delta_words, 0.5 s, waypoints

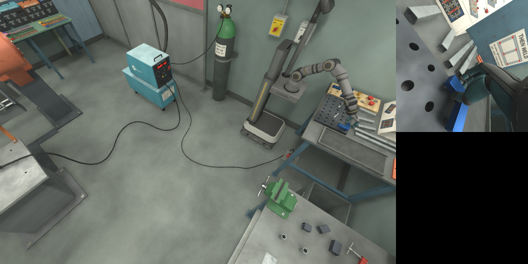R 1193 1092 789, -11 97 -20, 79 -3 -61, 19, tips 14 21 104, 19 52 105, 3 53 105. Base. Camera 1325, -1 83 56, 100 2 0

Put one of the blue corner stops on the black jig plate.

R down 14 close 15t505532487i498480491m502490496 B500500500
